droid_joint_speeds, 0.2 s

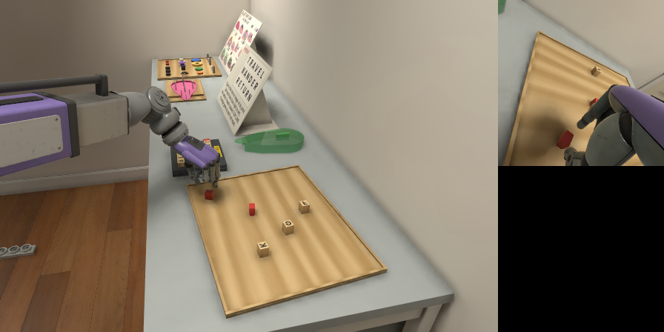R joints -27 79 98 -37 -70 82, 646 188 882, 0 0 -100, 71 -71 0, 13, tips 15 25 122, 15 70 123, 6 37 87, -8 31 78, -18 32 70. Torso joints 696. Base. Camera 329 -473 1385, 47 70 -53, 83 -55 1

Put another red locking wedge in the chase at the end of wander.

[0.01, -0.04, 0.007, -0.01, 0.04, 0.02, 0.87, 0.000, 0.000, 0.000, 0.003, -0.015, -0.003, 0.000, 0.000, 0.000, 0.000, 0.000, 0.000, 0.000, 0.000, 0.000, 0.000, 0.000, 0.000, 0.00]
